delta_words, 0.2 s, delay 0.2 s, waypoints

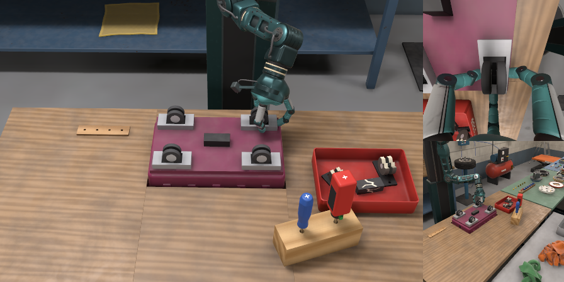R 146 1030 1076, 0 100 -2, 53 2 85, 48, tips 0 -31 151, 31 18 151, -27 15 149. Base. Camera 1096, -1 72 70, 100 1 0

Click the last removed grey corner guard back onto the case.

R left 2 down 2 tipaway 1 close 15t500531485i462478479m533481482 B500500500
